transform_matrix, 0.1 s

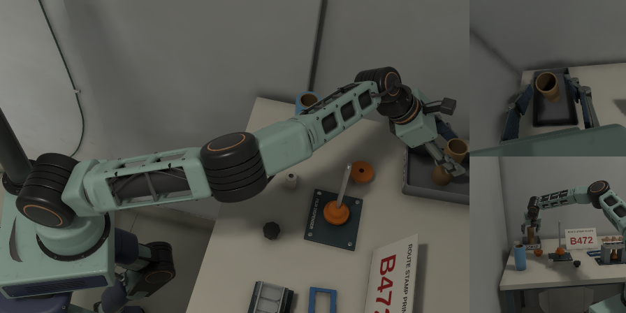R 840 63 108, 70 -13 -71, -18 -98 1, 79. Base. Camera 294 -576 1116, 7 56 -83, 99 -12 -1
matrix: 0.694 -0.183 0.696 0.840 -0.124 -0.983 -0.135 0.063 0.709 0.007 -0.705 0.108; gripper: 0.079
base: 0.000 0.000 0.000

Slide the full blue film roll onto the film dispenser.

matrix: 0.696 -0.182 0.695 0.840 -0.124 -0.983 -0.134 0.063 0.708 0.007 -0.707 0.108; gripper: 0.090
